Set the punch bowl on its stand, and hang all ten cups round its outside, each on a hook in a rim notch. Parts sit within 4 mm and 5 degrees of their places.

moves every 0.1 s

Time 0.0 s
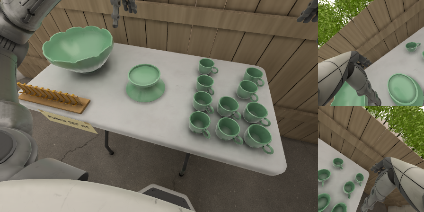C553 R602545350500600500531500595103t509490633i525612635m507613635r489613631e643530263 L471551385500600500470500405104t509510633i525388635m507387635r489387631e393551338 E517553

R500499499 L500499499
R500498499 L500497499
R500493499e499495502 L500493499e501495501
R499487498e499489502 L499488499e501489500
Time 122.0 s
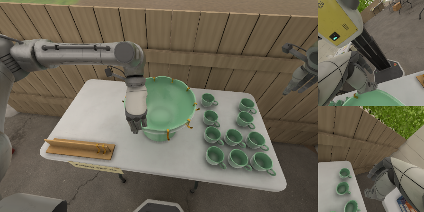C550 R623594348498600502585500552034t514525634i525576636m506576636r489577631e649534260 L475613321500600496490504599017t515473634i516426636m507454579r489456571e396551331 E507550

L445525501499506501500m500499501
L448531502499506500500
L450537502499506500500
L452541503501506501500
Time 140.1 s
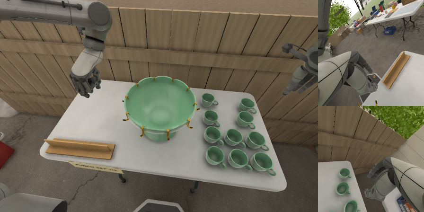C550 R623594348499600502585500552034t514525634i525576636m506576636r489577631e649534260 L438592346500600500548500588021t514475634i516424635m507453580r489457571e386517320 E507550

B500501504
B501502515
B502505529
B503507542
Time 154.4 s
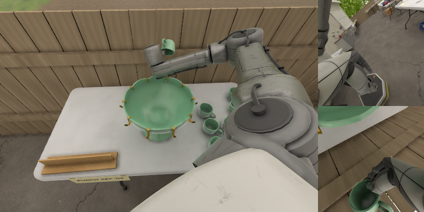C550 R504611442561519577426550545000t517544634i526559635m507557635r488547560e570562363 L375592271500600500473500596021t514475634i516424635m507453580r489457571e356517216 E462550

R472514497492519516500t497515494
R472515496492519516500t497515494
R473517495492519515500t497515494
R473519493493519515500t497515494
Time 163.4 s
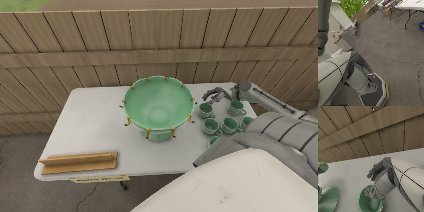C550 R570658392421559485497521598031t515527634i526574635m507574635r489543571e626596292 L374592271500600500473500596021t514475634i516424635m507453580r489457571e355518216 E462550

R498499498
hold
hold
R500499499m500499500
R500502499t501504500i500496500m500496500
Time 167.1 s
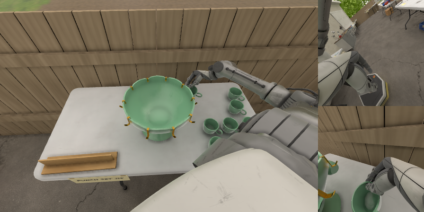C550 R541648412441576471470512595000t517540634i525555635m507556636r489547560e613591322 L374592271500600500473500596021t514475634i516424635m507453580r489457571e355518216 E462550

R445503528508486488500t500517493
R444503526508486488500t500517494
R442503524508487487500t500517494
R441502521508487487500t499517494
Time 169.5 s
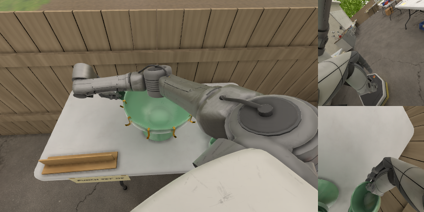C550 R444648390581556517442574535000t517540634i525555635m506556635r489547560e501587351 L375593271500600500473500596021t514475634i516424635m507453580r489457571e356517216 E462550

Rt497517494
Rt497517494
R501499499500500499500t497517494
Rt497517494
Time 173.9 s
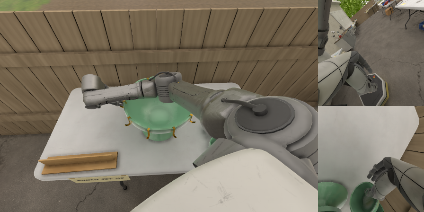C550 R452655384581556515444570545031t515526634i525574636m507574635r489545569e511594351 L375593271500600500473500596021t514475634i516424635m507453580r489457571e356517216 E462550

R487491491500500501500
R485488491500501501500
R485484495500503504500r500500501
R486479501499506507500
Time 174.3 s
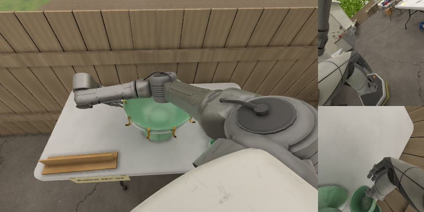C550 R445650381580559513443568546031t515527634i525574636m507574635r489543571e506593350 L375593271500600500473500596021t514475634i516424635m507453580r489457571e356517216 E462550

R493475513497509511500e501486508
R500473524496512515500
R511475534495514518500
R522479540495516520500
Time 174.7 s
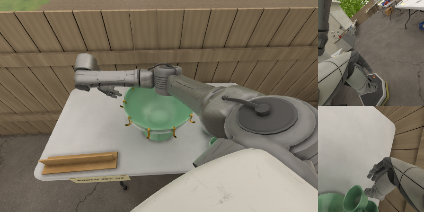C550 R444641389567574497438559552031t515527634i525574636m507574635r489544571e512588355 L375593271500600500473500596021t514475634i516424635m507453580r489457571e357517216 E462550

R532483544495516520500
R539487545494516519500
R545492543494516519500
R549496540494515519500
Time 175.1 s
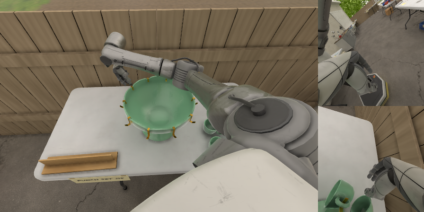C550 R456636405544588479437546562031t515527634i525574636m507574635r489544571e531587360 L375593271500600500473500596021t514475634i516424635m507453580r489457571e356517216 E462550

R552500535494514518500e549502502
R554503530495514517500
R557507523495514516500
R560510516494513516500
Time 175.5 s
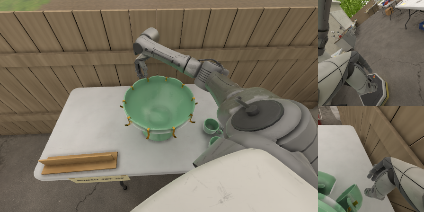C550 R480637420509593464441535573031t515527634i525574636m507574635r489544571e554589358 L375592271500600500473500596021t514475634i516424635m507453580r489457571e356517215 E462550

R561513508494512516500
R562516500495512515500
R561517490495512514500
R559516483495512514500
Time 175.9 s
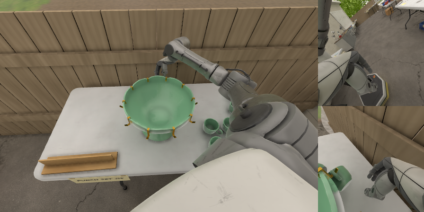C550 R505644421481588457448528581031t515527634i525574636m507574635r489544571e578595348 L375592271500600500473500596021t514475634i516424635m507453580r489457571e356517215 E462550

R557515475496511513500
R555514469496511512500
R552513464496511512500
R549512461497511511500
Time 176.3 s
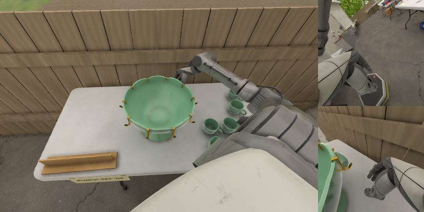C550 R528650409457580458457523588031t515527634i525574636m507574635r489544571e601600329 L374592271500600500473500596021t514475634i516424635m507453580r489457571e356517216 E462550

R547512458497511510500
R545511456497510510500
R544510454497510510500
R543509453497511509500
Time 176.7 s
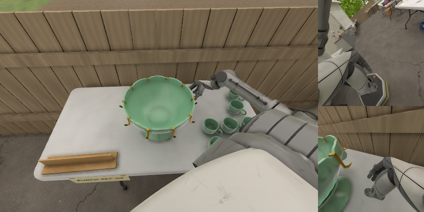C550 R547654391440572465469520593031t515527634i525574636m507574635r489544571e617602303 L374592271500600500473500596021t514475634i516424635m507453580r489457571e355518216 E462550

R542509451497511508500
R540508452497510508500
R536507456497509508500
R530506462497508507500
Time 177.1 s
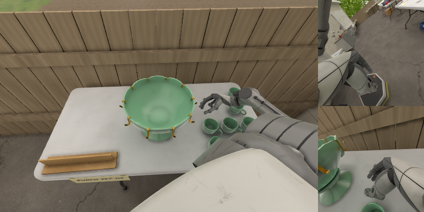C550 R565657372427563474483520596031t515527634i525574636m507574635r489544571e625603277 L374592271500600500473500596021t514475634i516424635m507453580r489457571e355518217 E462550

R521505472498506504500
R512503482499503502500
R505501492
R501500497500500501500
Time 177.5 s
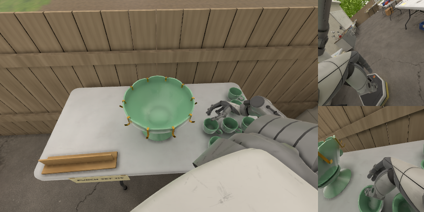C550 R571658364423559477488521597031t515527634i525574636m507574635r489544571e625602267 L374592271500600500473500596021t514475634i516424635m507453580r489457571e355518217 E462550

hold
hold
hold
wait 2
R499499498
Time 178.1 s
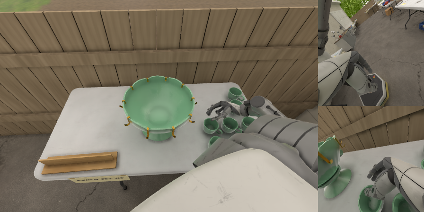C550 R571658364422559477488521597031t515527634i525574636m507574635r489544571e625603266 L374592271500600500473500596021t514475634i516424635m507453580r489457571e355518217 E462550

hold
hold
hold
R500502499t501504500i500496500m500496500
R500506499t501505500i500494500m500495500
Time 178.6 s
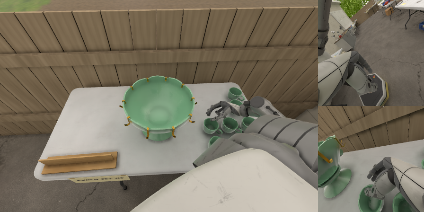C550 R571659364422559477488521597027t515529634i525572636m507572635r489544571e625603266 L374592271500600500473500596021t514475634i516424635m507453580r489457571e355518217 E462550

R500510499t501505500i500494500m500495500
R500512499t501504500i500494500m500495500
R500513499t501504500i500494500m500495500
R500512499t501504500i500494500m500495500
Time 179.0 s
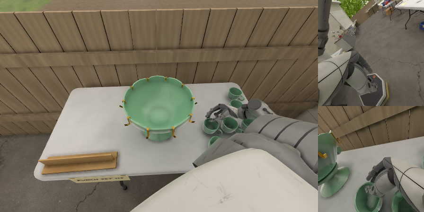C550 R571665364422559477488521597014t516534634i525564636m507566636r489544571e623606267 L374592271500600500473500596021t514475634i516424635m507453580r489457571e355518217 E462550

R500510499499500500500t501504500i500494500m500495500
R500506499t501504500i500494500m500495500
Rt501504500i500493499m500495499
R500500499t501504500m500495500
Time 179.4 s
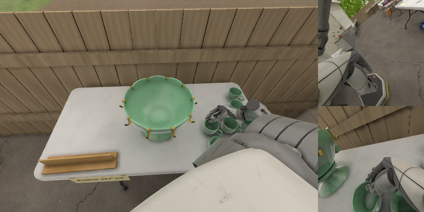C550 R571667364422558477487522597003t517539634i526557636m507560635r489544571e622607268 L374592271500600500473500596021t514475634i516424635m507453580r489457571e355518217 E462550

Rt501504500i500498499m500495500
Rt500501500m500501500
Rt501508497i499496498m500499498r500500499
Rt501515494i498492497m500495496r500500497
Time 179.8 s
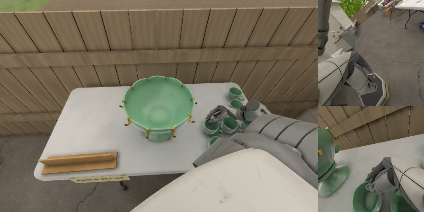C550 R571668364422559477487522597001t517540634i526557635m507558635r489544571e622607268 L374592271500600500473500596021t514475634i516424635m507453580r489457571e355518217 E462550

Rt502518493i497490497m500492496
Rt501517494r500500497
Rt501516494i497490496m499493497r500500497
Rt501516494i498491496r500500497
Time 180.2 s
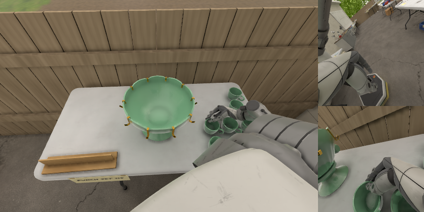C550 R570668364422559477487522597000t517541634i525555635m507557634r489544567e622607268 L374592271500600500473500596021t514475634i516424635m507453580r489457571e355518217 E462550

R500498499t501513496i499493497m499495498r500500497
R500495499t501511496i499494498m499496498r500501497
R500489499t501511496r500501497
R500481499t501512496r500501497
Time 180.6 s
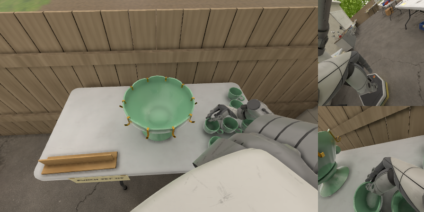C550 R570665364422559477488522597000t517540634i526555635m506558635r489545563e623606267 L374592271500600500473500596021t514475634i516424635m507453580r489457571e355518217 E462550

R500474498t501512496i498495498
R500467499t501513496r500501498
R499461500501499500500t501515495i498494497m500494497
R495457501501497500500t501517494i498493497m500493497r500501499
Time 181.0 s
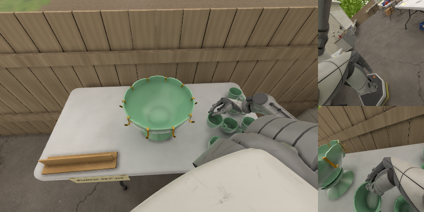C550 R570650364423559477487521597000t517540634i525555635m506558635r489546561e627600266 L374592271500600500473500596021t514475634i516424635m507453580r489457571e355518217 E462550

R491453504501494499500t501518493m500493496
R485449507502490498500t501518493
R480446509503487497500t501517494i498492497r500501500
R476445510504486496500t501517494
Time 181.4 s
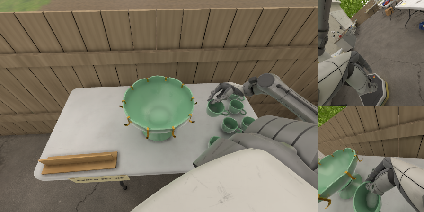C550 R563628368430564468473518594000t517541634i525555635m507558634r489547560e632590274 L374592271500600500473500596021t514475634i516424635m507453580r489457571e355518217 E462550

R473446510504485496500t501517494
R469448509505483496500t501517494
R465451508505482496500t501517494m499493497
R460455507506482496500t500517494e494473550
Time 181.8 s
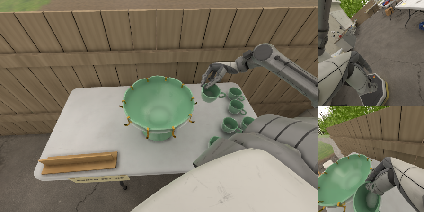C550 R550607372444571457451514586000t517541634i525555635m507558634r489547560e633579292 L374592271500600500473500596021t514475634i516424635m507453580r489457571e355518217 E462550

R455460506507482495500t500517494
R450466504508482495500t500517494
R446472502509481495500t500517494
R442479499510481495500t500517494
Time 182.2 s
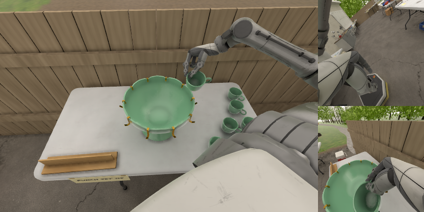C550 R531596373462579452432510572000t517541634i525555635m506558635r489547560e627567314 L374592271500600500473500596021t514475634i516424635m507453580r489457571e355518216 E462550

R441485497510482495500t500517494
R446490496510484495500t500517494
R451494496509487496500t500517494e471468539
R453496495509488496500t500517494e467485537
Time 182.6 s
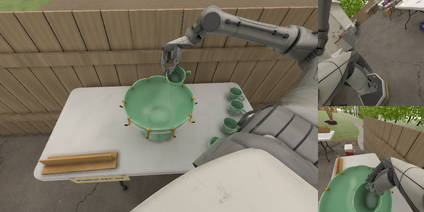C550 R506592373482589457415508552000t517541634i525556635m506558635r489547560e615552334 L374592271500600500473500596021t514475634i516424635m507453580r489457571e356517216 E462550

R451498494509487496500t500517494
R446500493510486495500t500517494
R441502491511485493500t500517494
R438504489512485492500t499517494
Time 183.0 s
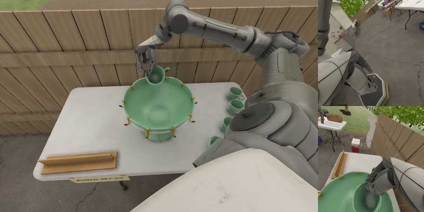C550 R487592371497594467407510536000t517541634i525556635m506558635r489547560e594560352 L374591271500600500473500596021t514475634i516424635m507453580r489457571e356517216 E462550

R436506488513485492500t499517493
R437508486513484491500t499517493
R439512485514484490500t499517493
R440517484514485489500t499517494
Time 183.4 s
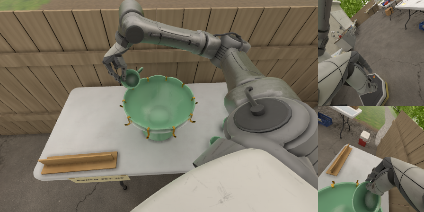C550 R458597366520597490403521514000t517541634i525556635m506558634r489547560e562566365 L375592271500600500473500596021t514475634i516424635m507453580r489457571e356517216 E462550

R444523483514485488500t499517494
R448528482515485488500t499517494m500494497
R455535482515485487500t499517493
R462542481515485487500t499517493
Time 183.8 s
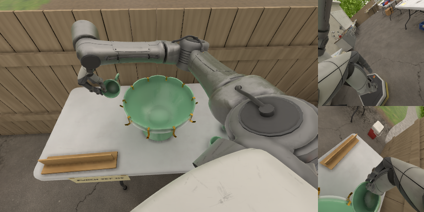C550 R437610361539591516408540499000t517541634i525556635m507558634r489547560e530569366 L375592271500600500473500596021t514475634i516424635m507453580r489457571e356517216 E462550

R472548482515486486500t499517493
R482552482515486486500t499517494
R495554484515486485500t498517494
R506553485515487485500t498517494
